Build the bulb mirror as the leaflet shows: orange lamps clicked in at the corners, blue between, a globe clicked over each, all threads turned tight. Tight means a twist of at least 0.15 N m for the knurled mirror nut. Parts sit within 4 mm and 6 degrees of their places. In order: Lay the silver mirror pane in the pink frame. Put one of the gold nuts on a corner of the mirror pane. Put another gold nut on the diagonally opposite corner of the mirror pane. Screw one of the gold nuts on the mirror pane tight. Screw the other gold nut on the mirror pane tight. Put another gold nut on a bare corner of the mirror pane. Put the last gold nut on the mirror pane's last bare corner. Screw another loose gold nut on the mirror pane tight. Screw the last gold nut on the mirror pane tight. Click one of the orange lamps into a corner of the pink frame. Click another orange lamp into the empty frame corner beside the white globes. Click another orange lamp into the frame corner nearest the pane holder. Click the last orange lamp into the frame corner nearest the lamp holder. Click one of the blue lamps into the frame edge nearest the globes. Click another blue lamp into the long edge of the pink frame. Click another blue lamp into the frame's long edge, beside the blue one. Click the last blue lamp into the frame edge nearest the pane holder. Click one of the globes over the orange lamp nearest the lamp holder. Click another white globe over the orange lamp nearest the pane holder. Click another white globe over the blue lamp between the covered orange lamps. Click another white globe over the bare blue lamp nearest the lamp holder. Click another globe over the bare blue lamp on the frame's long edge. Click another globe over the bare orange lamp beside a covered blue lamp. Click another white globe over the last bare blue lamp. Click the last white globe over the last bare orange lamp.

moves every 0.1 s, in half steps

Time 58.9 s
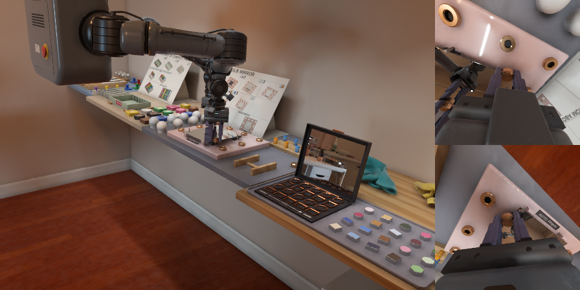C520 R506629612500600500400500502027e515533545 L500629665500600500558500581027e431531657

R500500500500598500500e500500500 L499500502500590500500e497500501
R500500500500600500500e500498500 L499500502500590500500
R500500500500600500500 L499500502500590500500
R500500500501592498510 L499500502500584500510
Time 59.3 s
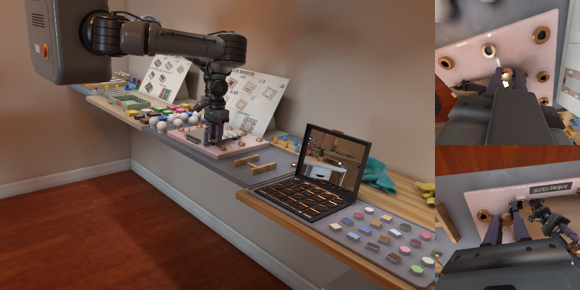C520 R506629612500600500437500577027e515534545 L500629665500600500599500516027e431528657

R500500500501554498508 L499500502500548500508
R500500500500506500500 L499500502500504500500
R500500500500454500500e500486504 L499498502500458500500e497516505
R499500502500416500500 L499498502500424500500
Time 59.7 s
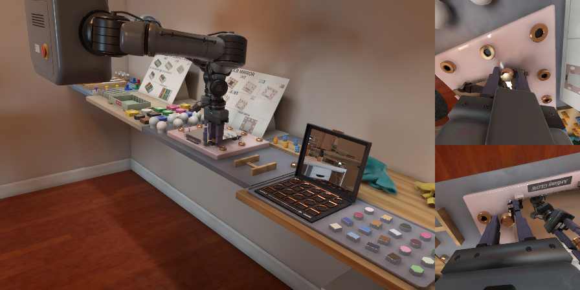C520 R506629612501600500429500571035e515535544 L500629666500600499597500525035e431528658

R500500500499402502500 L500500500500412500500
R500500500499402502500e499476509 L501500498502410501500
R500498500500402500500 L500502500502410501500
R500498500500400500500 L500500500500410500500
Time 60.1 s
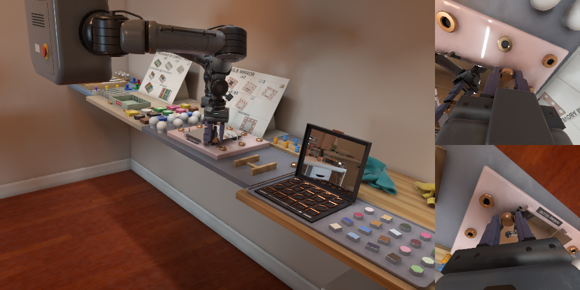C520 R506629612500600500400500502035e515530546 L500629666500600500558500582035e431533657

R498500499500400500500 L500500500500410500500
R500500500500400500500e499476509 L500500500500410500500
R500500500500400500500 L501500498500410500500
R499500502500400500500 L499500502500410500500
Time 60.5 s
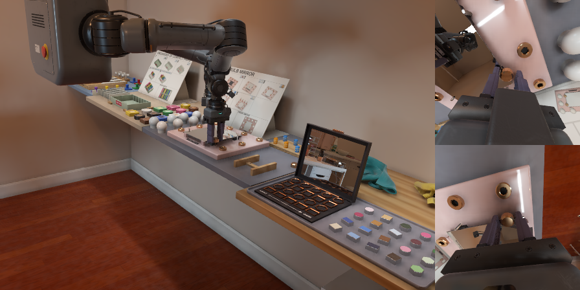C520 R506629612500600500428500431035e514525548 L500629666500600500491500600035e431537656

R500500500500400500500e497478510 L500500500500410500500
R500500500500402500500 L500500500500410500500e500498500
R503498499500402500500 L499500497500410500500
R500500500500400500500e495474513 L500500500500410500500e501500503
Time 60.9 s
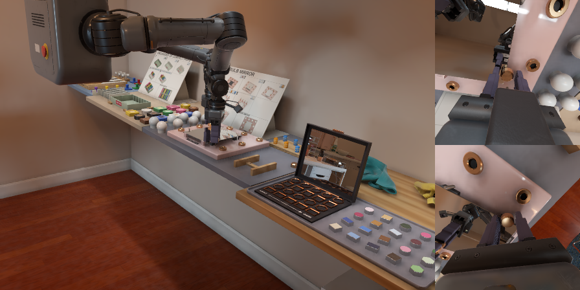C520 R506629612500600500496500400035e514520550 L500629666500600500429500570035e431538656

R499500502500400500500 L500502500500410500500e499496502
R500500500500400500500e497484505 L500498500500410500500
R500500500500400500500e499494502 L500498500500410500500e502500501
R501500498500402500500e500502500 L500502500500410500500
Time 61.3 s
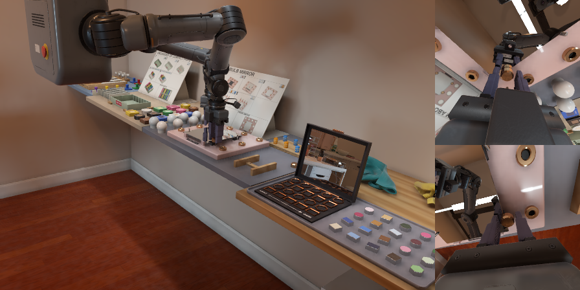C520 R506629612500600500567500426035e512516552 L500629666500600500400500508035e431538657

R500498500500402500500e500500500 L500500500500410500500e503498499
R500498500500400500500e500502500 L498500499499410502500
R500500500500400500500 L500498500500410500500e502498501
R500500500500400500500e500500500 L500500500500410500500e501496503
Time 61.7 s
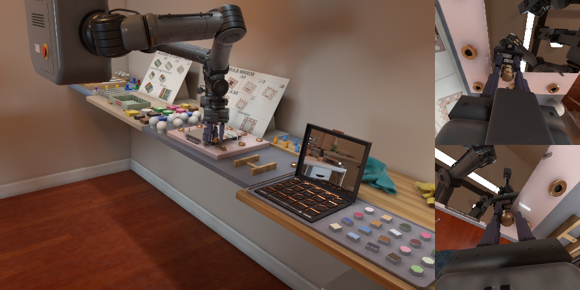C520 R506629612500600500600500494035e512516552 L500629666500600500419500441035e431538656

R499500502500400500500 L499500502500410500500e501496503
R501502498500402500500e501502498 L500500500500410500500
R500498500500400500500e502504497 L500500500500408500500e501502498
R501500498500408500500e500502500 L499500497500416500500
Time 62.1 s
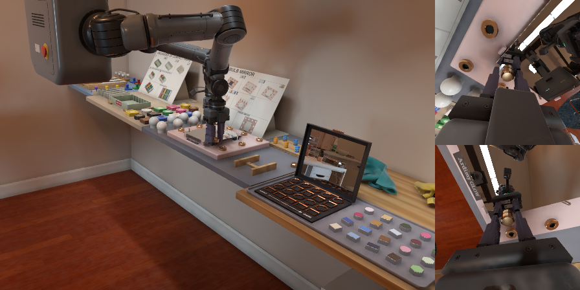C520 R506629612500600500576500565035e512516552 L500629666500600500476500403035e431538656

R500500500500444500500 L500500500500450500500e499496502
R500500500500480500500 L499500502500482500500
hold
hold
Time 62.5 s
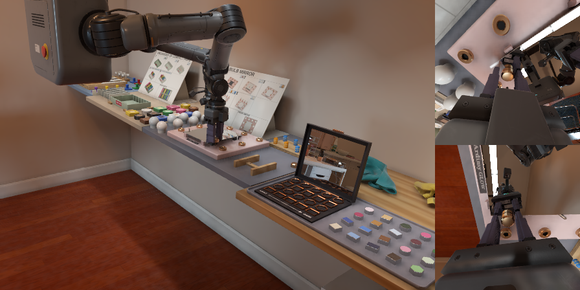C520 R506629612500600500564500577035e512516552 L500629666500600500491500400035e431537657

R500500500500506500486 L501500498500504500486
R500500500500514500500 L501500498500514500500
R500500500500548500500 L500500500500544500500
R502500501500582500500 L499500502500574500500
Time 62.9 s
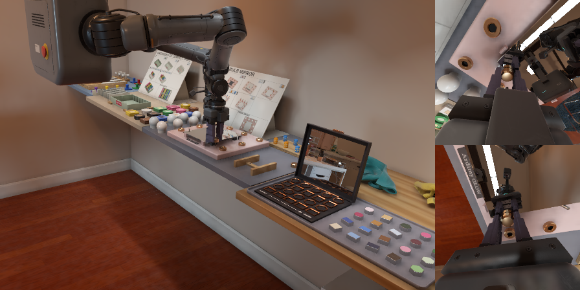C520 R506629612500600500582500557027e513517551 L500629665500600500467500406027e431537657

R500500500500596500500 L500500500500588500500
R500500500500600500500 L500500500500590500500
R500500500500600500493 L500500500500590500493
R500500500500600500504 L499500502500590500504
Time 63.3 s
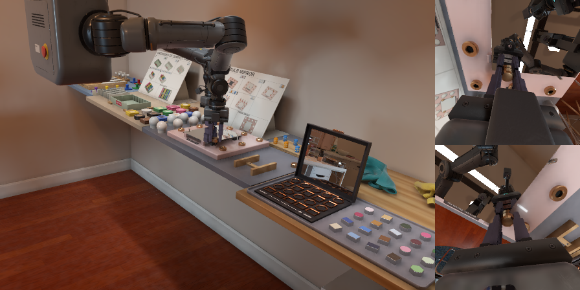C520 R506629612500600500599500484027e514523549 L500629665500600500414500449027e431533658

R500500500500600500500 L499500502502590501500
R500500500501600498500e504518493 L499500502502590501500
R500500500501598498500 L499500502500590500500e502492501
R500500500500598500500 L499500502500590500500e500502500
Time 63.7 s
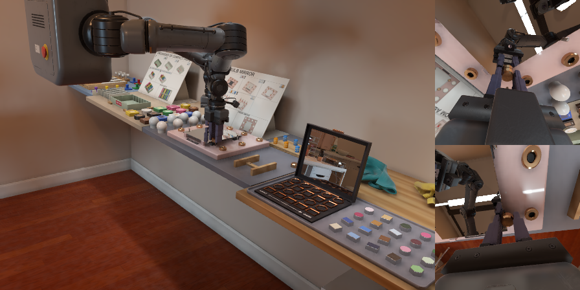C520 R506629612500600500559500420027e515528547 L500629665500600500401500517027e431530658

R500500500500600500500 L499500502500590500500e503504499
R500500500500600500500 L499500502500590500500e500502500
R500500500500600500500 L499500502500590500500
R500500500500600500500 L499500502500590500500e500498500
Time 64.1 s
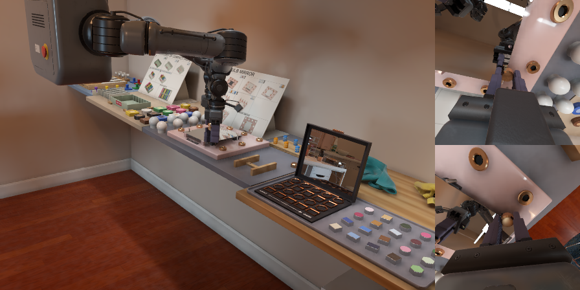C520 R506629612500600500486500401027e515532545 L500629665500600500436500577027e431530657

R500500500502600501500e504500498 L499500502501590498500e500504504
R500500500501600498500 L499500502501590498500e499502506
R500500500500600500500e500500500 L499500502500590500500
R500500500500600500500e502498501 L499500502500590500500e502502501
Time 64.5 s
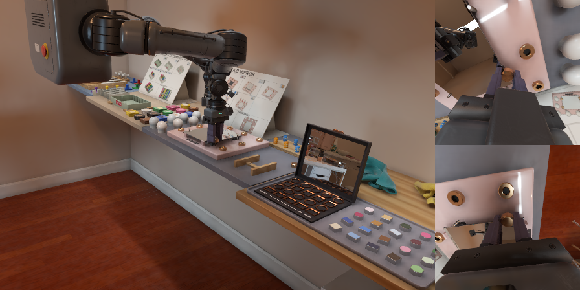C520 R506629612500600500421500439027e515533545 L500629665500600500501500600027e431530658

R500500500500598500500 L499500502500590500500
R500500500500600500500e500498500 L499500502502590501500e499500497
R500500500500600500500e499494502 L499500502502592501500e502504497
R500500500500598500500e499496502 L499500502500590500500e502502501
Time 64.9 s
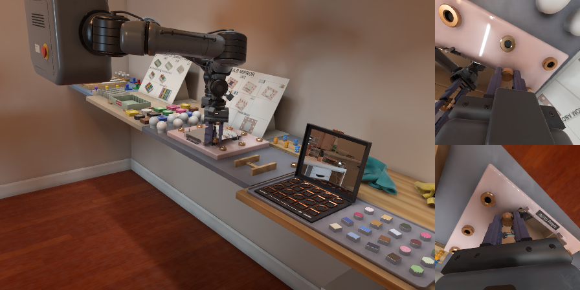C520 R506629612500600500401500512027e515533545 L500629665500600500565500576027e431531658

R500500500500600500500e500496500 L499500502500590500500e497500501
R500500500500600500500 L499500502500590500500
R500500500500600500500 L499500502500590500500
R500500500501592498510e499516497 L499500502500584500510
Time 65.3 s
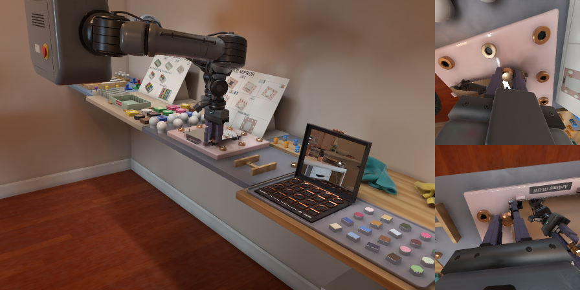C520 R506629612500600500437500577027e515535544 L500629665500600499599500516027e431528658

R500500500501554498508 L499500502502548501508
R500500500500506500500 L499500502502504501500
R500500500500454500500 L499500502500460500500
R499500502500416500500 L499500502500426500500
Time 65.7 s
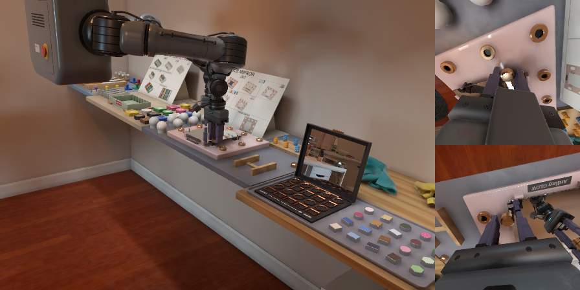C520 R506629612501600500436500577037e515535544 L500629666500600500599500517035e431528657

R500500500500402500500e501478510 L500500500500412500500
R500500500499402502500 L501500498500410500500
R500498500500402500500 L500500500500410500500
R499500502500400500500e499480509 L500500500500410500500
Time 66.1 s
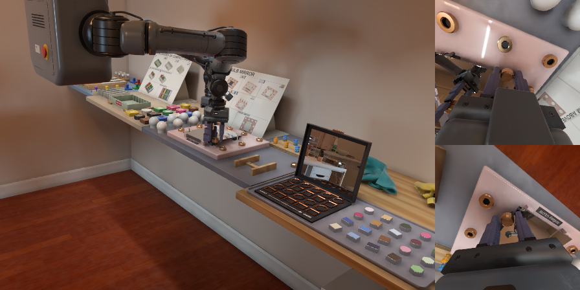C520 R506629612500600500400500502035e515531545 L500629666500600500558500582035e431532658

R500502500498400499500 L500500500500410500500
R500500500500400500500 L500500500502410501500
R500498500500400500500e500474507 L502500501502408501500
R501498498500400500500 L501500498500410500500
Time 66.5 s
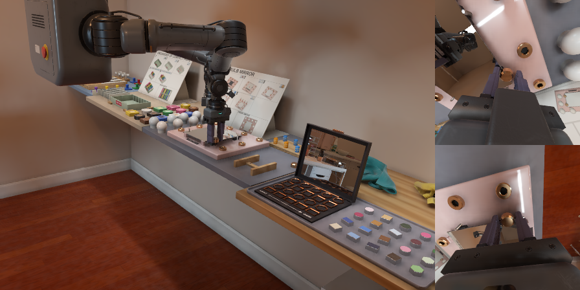C520 R506629612500600500428500431035e514526547 L500629666500600500491500600035e431537656

R500500500500400500500 L500500500500410500500
R499500502500402500500e495474513 L499500502500410500500e498504499
R500500500498402499500 L499500497500410500500
R502500501500400500500 L500500500500410500500e498498503
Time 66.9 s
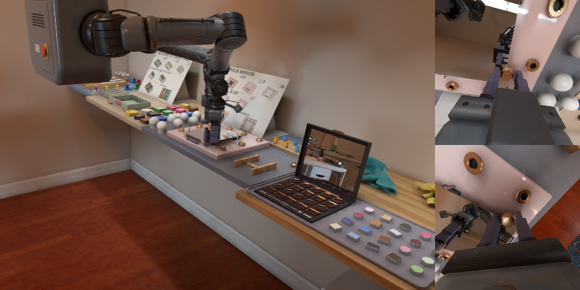C520 R506629612500600500496500400035e513520550 L500629666500600500428500570035e431538656

R500500500500400500500 L500502500500410500500
R499498497500400500500 L500498500500410500500e499496502
R500498500500400500500e497488505 L499500497500410500500e501494503
R500500500500402500500 L500500500500410500500
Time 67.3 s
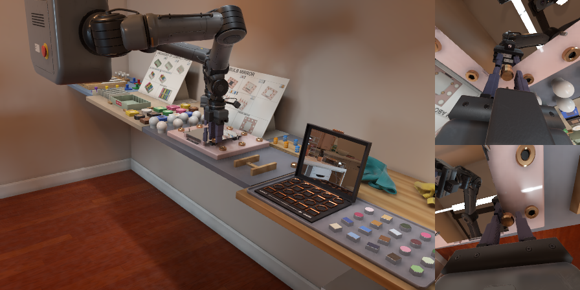C520 R506629612500600500567500426035e513516552 L500629666500600500400500508035e431538656

R500500500500400500500e500502500 L500500500500410500500e500502500
R500500500500400500500e501504498 L500500500500410500500e501496503
R500502500500402500500e501506498 L500500500500410500500
R500498500500400500500e500500500 L500500500500410500500e501500498
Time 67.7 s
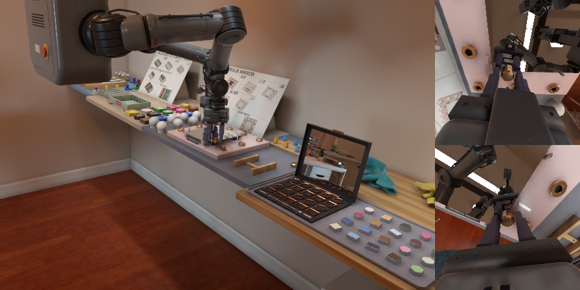C520 R506629612500600500600500494035e513517552 L500629666500600500419500441035e431538657

R500500500500400500500e500500500 L500500500500410500500e500496500
R500500500500400500500e499498502 L500498500500410500500e502498501
R500500500500402500500e500502500 L500500500500410500500
R500498500500408500486 L500500500500416500486e500498500
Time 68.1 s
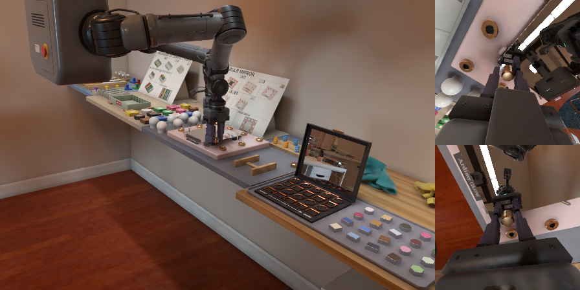C520 R506629612500600500576500564035e513516552 L500629666500600500475500403035e431538656

R500500500500446500500 L498500499500452500500
R500500500500494500500 L499500502500496500500
R500500500500546500500 L500500500500540500500
R500500500500584500500 L501500498500574500500
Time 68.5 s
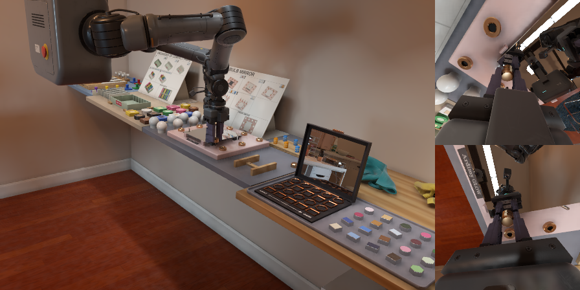C520 R506629612500600500582500557027e513516552 L500629665500600500467500406027e431537657

R500500500500596500500 L502498501500588500500
R500500500500598500500 L502498501500592500500
R500500500500600500493 L500498500500590500493
R500500500500600500504 L500498500500590500504e502476504
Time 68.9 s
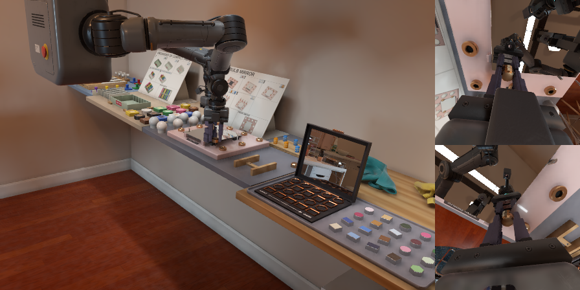C520 R506629612500600500599500483027e514522549 L500629666500600500414500449027e431534658

R500500500500600500500 L500498500500590500500
R500500500500600500500 L500498500500590500500
R500500500500600500500 L500498500500590500500e500496500
R498500499500600500500e502516492 L500498500500590500500e498504499
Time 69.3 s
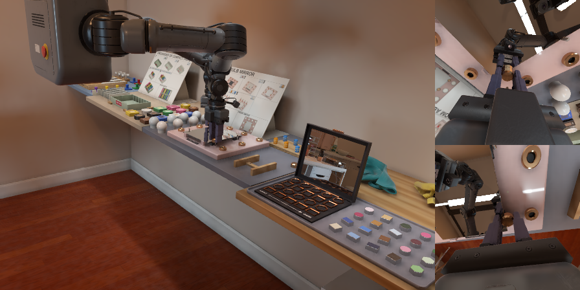C520 R506629612500600500559500419027e515528547 L500629666500600500401500517027e431531658

R498502499501600498500 L500498500500590500500e498500499
R498502499500592500500 L500498500500584500500e498498499
R498502499502556501500 L498498499500552500500
R498500499502518501500
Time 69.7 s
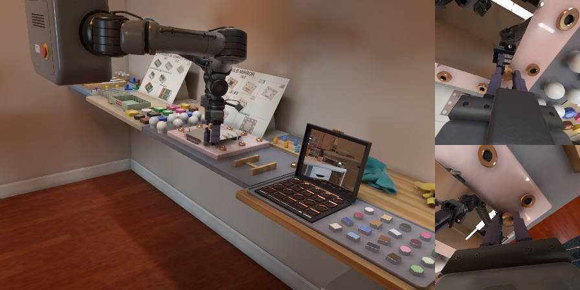C520 R506629612500600500509500400027e515531545 L500629666500600500421500562027e431531658

L497498501500502500500
hold
R498500499500506500500 L497498501500506500500
R498500499500542500500 L498498499500538500500e502502501
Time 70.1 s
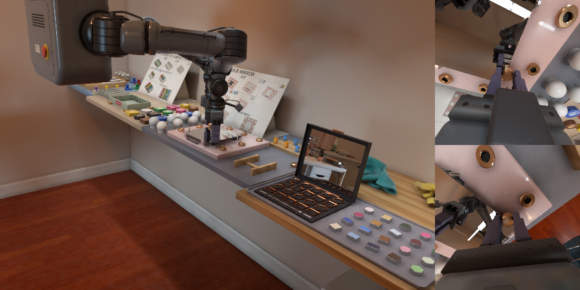C520 R506629612500600500502500400027e515531545 L500629666500600500426500567027e431530658

R498502499500580500500 L497498501500572500500
R498502499500598500500e501502503 L497498501500586500500e501500503
R499500502500600500500 L497498501500590500500
R499502502500600500500e500504500 L497498501500590500500e501498503
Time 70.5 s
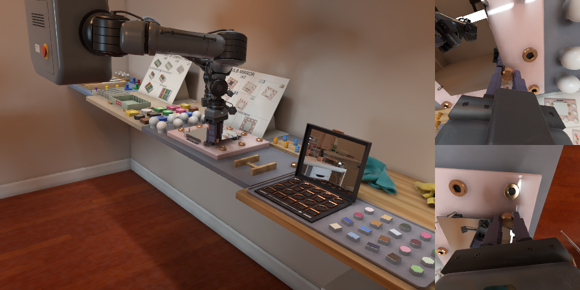C520 R506629612501600500434500425027e515533545 L501629665500600500484500599027e431530658

R499502502502600501500e503494499 L497498501500590500500e502504501
R499502502502598501500 L497498501502590501500e503502499
R499500502500600500500e500502500 L497498501502590501500e503500499
R499500502500600500500e500498504 L497498501500590500500
